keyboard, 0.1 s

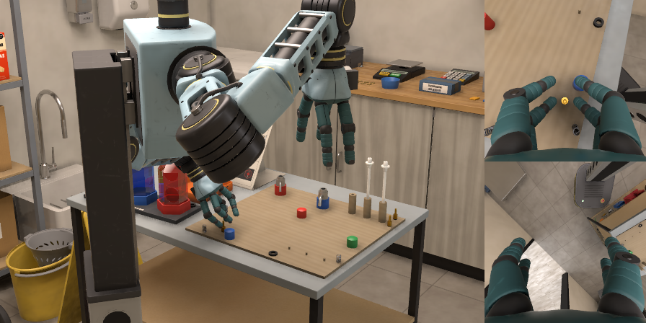R 132 354 1088, 0 100 0, -25 0 97, 112, tips 19 -66 131, 19 66 131, -19 66 131, -19 -66 131. L -52 785 1764, 53 82 -23, -39 0 -92, 27, tips 18 22 131, 19 -21 131, -19 -21 131, -19 21 131. Base. Camera 839, 0 33 94, 100 1 0

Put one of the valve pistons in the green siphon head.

L> x9
